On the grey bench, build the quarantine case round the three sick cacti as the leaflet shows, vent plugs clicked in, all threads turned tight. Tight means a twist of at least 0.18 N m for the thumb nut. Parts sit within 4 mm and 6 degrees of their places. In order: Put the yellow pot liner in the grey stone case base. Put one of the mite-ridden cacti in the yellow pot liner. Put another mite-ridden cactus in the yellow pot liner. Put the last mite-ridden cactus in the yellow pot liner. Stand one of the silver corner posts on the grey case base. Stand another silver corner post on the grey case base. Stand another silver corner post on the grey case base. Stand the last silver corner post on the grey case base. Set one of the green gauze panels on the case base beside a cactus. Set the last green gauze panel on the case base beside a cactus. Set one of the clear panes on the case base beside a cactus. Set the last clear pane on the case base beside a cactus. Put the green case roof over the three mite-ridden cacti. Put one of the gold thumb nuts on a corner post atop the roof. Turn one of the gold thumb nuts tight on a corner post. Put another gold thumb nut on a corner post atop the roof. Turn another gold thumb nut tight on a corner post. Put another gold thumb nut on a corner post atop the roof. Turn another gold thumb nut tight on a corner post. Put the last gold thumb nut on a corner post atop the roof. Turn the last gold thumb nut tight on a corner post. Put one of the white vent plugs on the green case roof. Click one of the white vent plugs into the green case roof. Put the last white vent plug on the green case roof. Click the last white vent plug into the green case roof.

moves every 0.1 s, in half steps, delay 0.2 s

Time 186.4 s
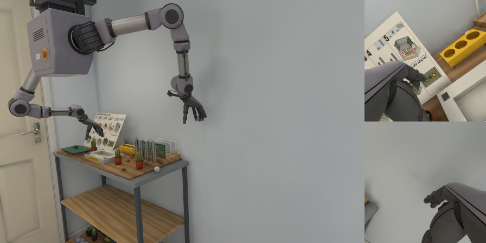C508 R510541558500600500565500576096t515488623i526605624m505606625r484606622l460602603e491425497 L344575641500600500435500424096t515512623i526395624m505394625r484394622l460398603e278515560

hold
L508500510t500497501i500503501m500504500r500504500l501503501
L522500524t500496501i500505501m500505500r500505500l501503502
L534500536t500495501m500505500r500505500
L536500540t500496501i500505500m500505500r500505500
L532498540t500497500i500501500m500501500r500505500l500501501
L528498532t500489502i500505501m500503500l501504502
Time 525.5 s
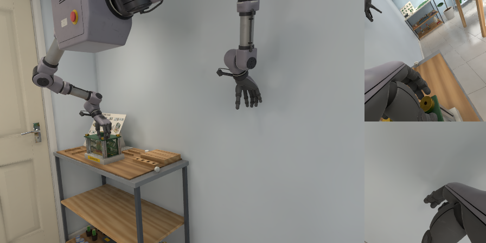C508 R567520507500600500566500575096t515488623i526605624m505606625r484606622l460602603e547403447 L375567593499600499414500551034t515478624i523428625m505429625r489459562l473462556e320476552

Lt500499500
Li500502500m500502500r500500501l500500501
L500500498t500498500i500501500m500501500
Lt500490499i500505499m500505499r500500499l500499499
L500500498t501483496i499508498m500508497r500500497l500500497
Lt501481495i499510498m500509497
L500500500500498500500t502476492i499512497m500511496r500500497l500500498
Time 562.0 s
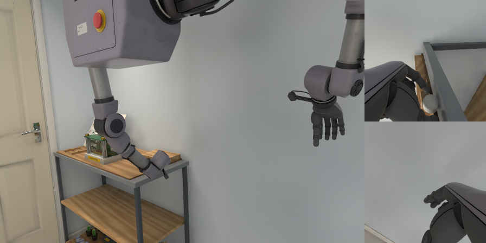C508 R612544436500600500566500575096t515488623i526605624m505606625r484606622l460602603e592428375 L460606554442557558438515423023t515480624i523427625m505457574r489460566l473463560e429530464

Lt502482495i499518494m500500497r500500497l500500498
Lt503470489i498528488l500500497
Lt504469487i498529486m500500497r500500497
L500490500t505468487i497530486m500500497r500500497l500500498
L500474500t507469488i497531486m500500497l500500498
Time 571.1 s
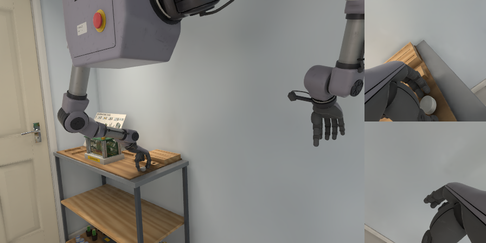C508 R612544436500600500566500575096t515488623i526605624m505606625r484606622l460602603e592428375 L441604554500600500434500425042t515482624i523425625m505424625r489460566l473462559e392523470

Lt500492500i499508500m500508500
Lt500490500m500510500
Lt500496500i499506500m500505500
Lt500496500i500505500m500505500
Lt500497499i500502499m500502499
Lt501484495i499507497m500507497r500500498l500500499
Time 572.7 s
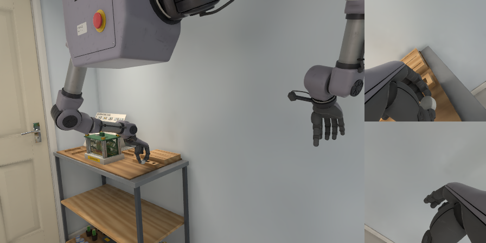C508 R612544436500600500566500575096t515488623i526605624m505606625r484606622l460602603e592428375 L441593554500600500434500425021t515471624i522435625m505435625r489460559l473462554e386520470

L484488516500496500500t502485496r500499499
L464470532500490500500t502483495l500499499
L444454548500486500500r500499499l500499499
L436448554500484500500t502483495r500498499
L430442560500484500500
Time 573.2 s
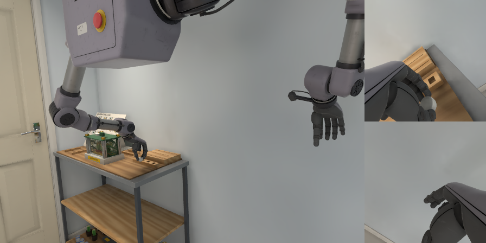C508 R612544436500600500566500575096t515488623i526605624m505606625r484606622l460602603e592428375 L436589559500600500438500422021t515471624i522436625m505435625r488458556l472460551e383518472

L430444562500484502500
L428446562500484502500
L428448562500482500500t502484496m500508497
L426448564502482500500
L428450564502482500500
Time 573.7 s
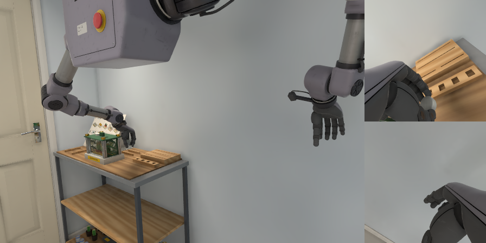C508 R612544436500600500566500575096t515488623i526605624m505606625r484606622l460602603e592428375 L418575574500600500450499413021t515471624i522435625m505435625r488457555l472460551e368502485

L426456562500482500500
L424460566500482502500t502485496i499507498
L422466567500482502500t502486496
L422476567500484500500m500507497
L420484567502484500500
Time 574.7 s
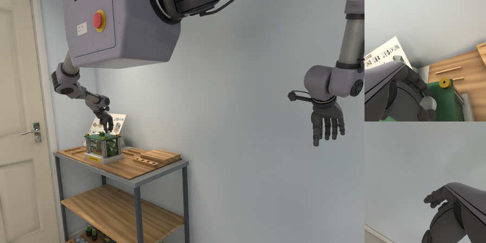C508 R612544436500600500566500575096t515488623i526605624m505606625r484606622l460602603e592428375 L379560608500600500479500402022t515472624i522435625m505435625r488457555l472460551e370486506

hold
hold
L500510500
L500520502
L500522502
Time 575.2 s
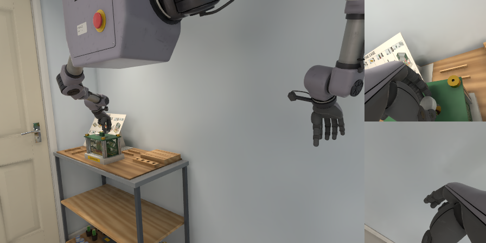C508 R612544436500600500566500575096t515488623i526605624m505606625r484606622l460602603e592428375 L376560610499600500480500402022t515472624i522435625m505435625r488457555l472460551e374488509

L502520502
L500516500
L500512500
L500510500
L500510500
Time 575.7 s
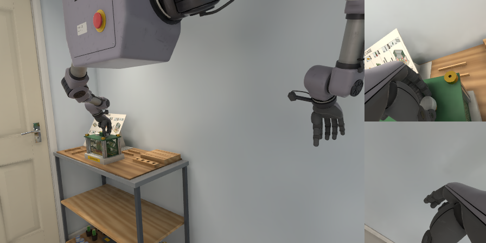C508 R612544436500600500566500575096t515488623i526605624m505606625r484606622l460602603e592428375 L376565611499600500481500402022t515472624i522435625m505435625r488457556l472460551e379491510

L500506500
L500502500
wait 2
Lt501492498i500503499m500504499
Lt501500500i500500501m500501500
Lt500501500i500499500m500499500
hold
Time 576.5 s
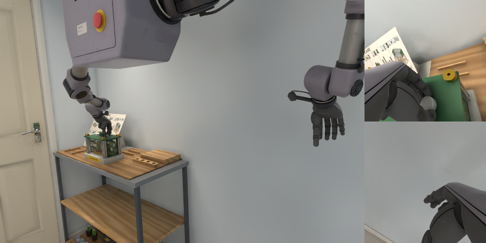C508 R612544436500600500566500575096t515488623i526605624m505606625r484606622l460602603e592428375 L376567611499600500481500402022t515472624i522435625m505435625r488457556l472460551e380492511

Lt500501500i500499500m500499500
Li500498500m500499500
Lt500504500i500496500m500496500
Lt500503500m500495500
Lm500497500r500501502l500501501
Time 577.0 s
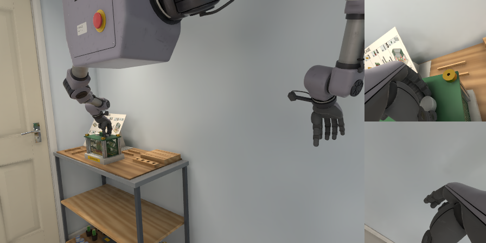C508 R612544436500600500566500575096t515488623i526605624m505606625r484606622l460602603e592428375 L376567611499600500481500402026t515474624i522433626m505433625r488457556l472460551e381492511

Lr500502505l500501504
L500494500t500497500i500501500m500501500r501503510l501503509
L500486500t500492498i500504499m500503499r500502507l500502507
L496480500t500496500i500503500m500503500r500501506l500501505
L496480500t500496500i500505500m500504500
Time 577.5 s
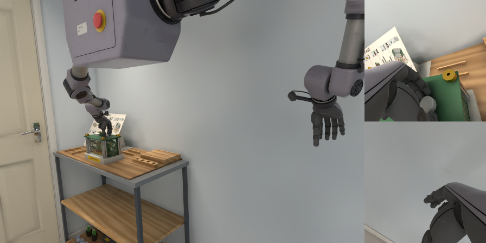C508 R612544436500600500566500575096t515488623i526605624m505606625r484606622l460602603e592428375 L376566611499600500481500402032t515477624i523430625m505429625r488459560l473461555e380492511

L496486500500500498500m500504501
Lt500497500i500505500m500504500
L498502500t500497500i500505500m500505500
L500510500t500496500i500505500m500505500
L500514500i500505500m500505500
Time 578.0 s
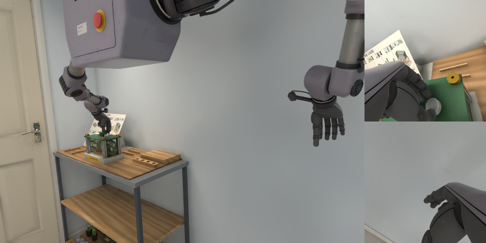C508 R612544436500600500566500575096t515488623i526605624m505606625r484606622l460602603e592428375 L375563611500600500481500402020t515470624i522436625m505435625r489460566l473462559e377489510

L502514500t500496500i500505500m500505500
L500518496t500496500i500505500m500505500
L500522494t500496500i500505500m500504500
L500524492t500499500i500505500m500505500
L500526490t500498499m500504500
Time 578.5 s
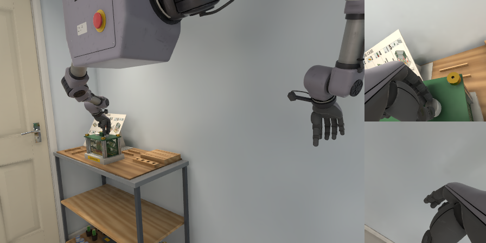C508 R612544436500600500566500575096t515488623i526605624m505606625r484606622l460602603e592428375 L375564612500600501480501402009t515467625i521444625m505442625r489460566l473462560e379490511

L498528488i500502500m500504500
L498530486t501482495i500504498m500504498r500500499l500500499
Lt503469489i499509495m500508495r500500497l500500497
Lt505459482i499514492m500512492
Li499515493m500509494r500500497
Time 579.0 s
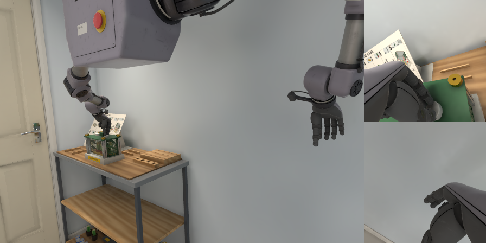C508 R612544437500600500566500575096t515488623i526605624m505606625r484606622l460602603e592428376 L375564613501600502480502402008t515472625i521450625m505449624r489460566l473462559e381491512

Lr500500497l500500498
Lm500500501l500500498
L498524486m500499501r500500497l500500498
L498514484r500500497l500500498
L498504486t504465485i499513494m500497501r500500498
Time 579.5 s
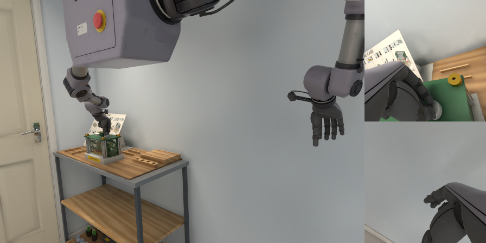C508 R612544437500600500566500575096t515488623i526605624m505606625r484606622l460602603e592428376 L375564613501600502481502402001t515470625i521449625m505460617r489460561l473462555e380491512

L498494490t503482493i500503497m500488504r500500502l500500502
L500488498t500501501i500495501m500490505r500500506l500500505
L500490500t500510502i501490501m500486505r500501506
Lt500514503i501489501m500486504r500500505l500500504
Lt500515502i501487501m500487502r500500502
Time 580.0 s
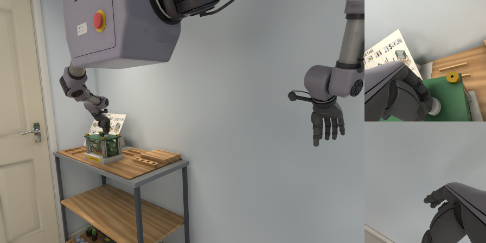C508 R612544436500600500566500575096t515488623i526605624m505606625r484606622l460602603e592428375 L375563611500600500481500402000t515457621i521447624m505449621r489460562l473462556e377490510

Lt500513501i501488500m500488501l500500501
Lt500510500i501491500m500491500
hold
hold
hold
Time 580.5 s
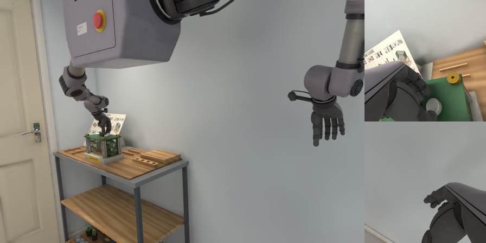C508 R612544436500600500566500575096t515488623i526605624m505606625r484606622l460602603e592428375 L375562611500600500481500402031t515476624i523430625m505430626r489460566l473462560e377489510

hold
L502506500
L504516500
L504520500
L502518500
L500514500
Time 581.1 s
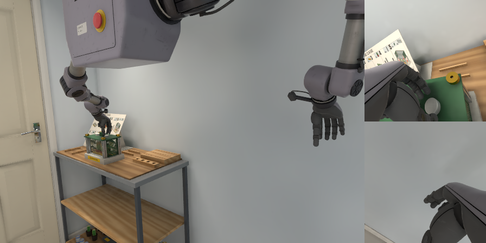C508 R612544436500600500566500575096t515488623i526605624m505606625r484606622l460602603e592428375 L375564611500600500481500402036t515479624i523428625m505428625r489460566l473462560e378490510

L500508500
hold
hold
Lt500498500i500502500m500502500
Lt500495500i500505500m500505500
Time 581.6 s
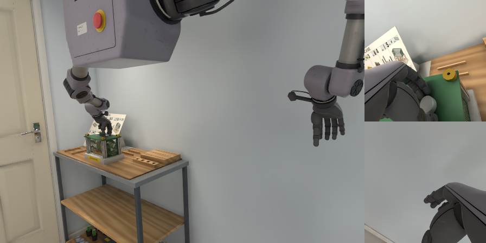C508 R612544436500600500566500575096t515488623i526605624m505606625r484606622l460602603e592428375 L376567611500600500481500402036t515479624i523428625m505428625r489460566l473462560e381492511

Lm500505500
Lt500496500i499505500m500505500
Lt500496500i500505500m500505500
L500502500
Lt499500500i500501500m500501500
Lt501488497i500506498m500506497r500500499l500500498
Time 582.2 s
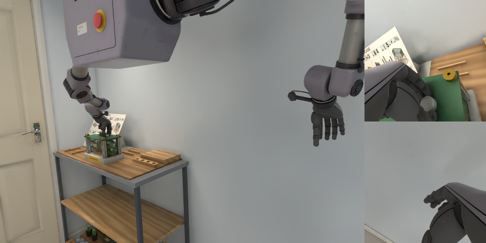C508 R612544436500600500566500575096t515488623i526605624m505606625r484606622l460602603e592428375 L376567611500600500481500402024t515474624i522434626m505434626r489460566l473462560e381492511

Lt502477492i499511496m500510495r500500497
L500500500t503475491i499512496m500512495l500500497
L500496500t502478493m500511496r500500497
L500494500t502478493i499512497m500512496r500500497l500500498
Ll500500498
L500494502t502481494i499511497m500511496r500500497l500500498
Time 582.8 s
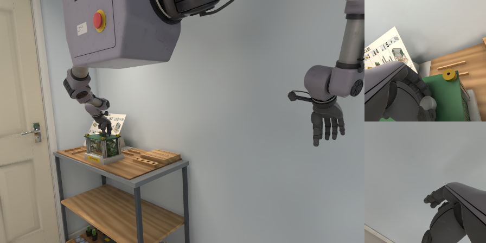C508 R612544436500600500566500575096t515488623i526605624m505606625r484606622l460602603e592428375 L376567611500600500481500402021t515471624i522436625m505435625r489460563l473462557e381492511

Lt502484495i499510497m500509496r500499497l500500498
Lt501487496i499508497m500508496l500499498
Lt501489497i499507498m500507497r500499497l500499498
Lt501492498i500505498m500505498r500500499
L500498502t500497500i500502500m500502500l500501500
Lt500501500i500499500m500499500r500500502l500501501
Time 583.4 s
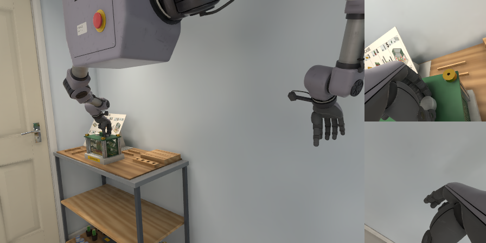C508 R612544436500600500566500575096t515488623i526605624m505606625r484606622l460602603e592428375 L376567611500600500481500402022t515472624i522435625m505435625r488459558l473462553e381492511

L498476504
L498448508t500500499i500498500m500498500r500500501l500500501
L496430524t500501499i500498500m500498500
L498424540t500504500i501495500m500495500r500501503l500500503
L498420550t500508501i501492500m500493500r500501505l500500504
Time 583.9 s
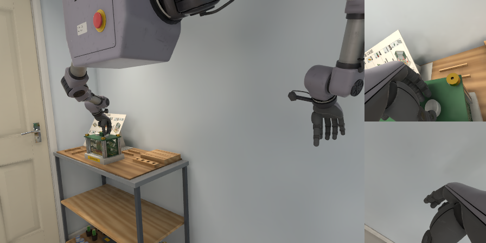C508 R612544436500600500566500575096t515488623i526605624m505606625r484606622l460602603e592428375 L375561612500600500481500402024t515473624i522434626m505434626r488459559l473462554e377489510

L496428548t500510501i501490500m500491500r500501506l500500504
L498442538t500511501i501489500m500490500r500500504l500500503
L500456528t500511500i501489500m500489500
L500476516t500512500i501489500m500489500r500500501
L500492506i501491500m500491500r500500501
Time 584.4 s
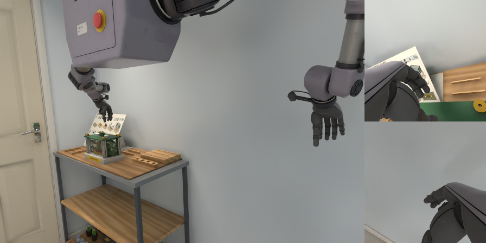C508 R612544436500600500566500575096t515488623i526605624m505606625r484606622l460602603e592428375 L375542623500600500481500402045t515483625i523423626m505423626r489460565l473462558e384481520

hold
hold
hold
hold
hold
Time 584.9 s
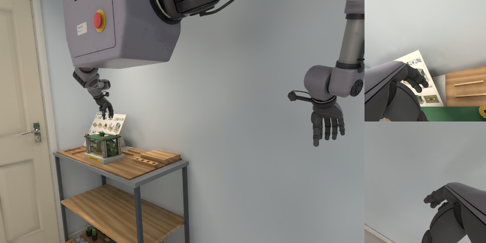C508 R612544436500600500566500575096t515488623i526605624m505606625r484606622l460602603e592428375 L375539625500600500481500402069t515495625i524411626m505411626r489460566l473462559e387480523

hold
hold
hold
hold
hold
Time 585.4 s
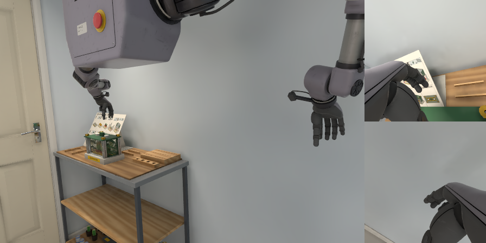C508 R612544436500600500566500575096t515488623i526605624m505606625r484606622l460602603e592428375 L375539625500600500481500402069t515495625i524411626m505411626r489460566l473462559e387480523

hold
hold
hold
hold
hold
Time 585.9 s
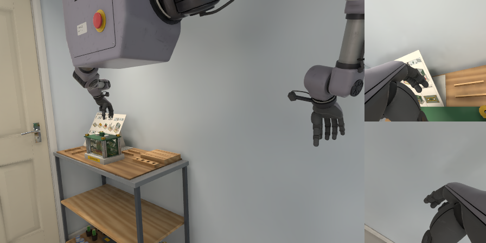C508 R612544436500600500566500575096t515488623i526605624m505606625r484606622l460602603e592428375 L375539625500600500481500402069t515495625i524411626m505411626r489460566l473462559e387480523

done
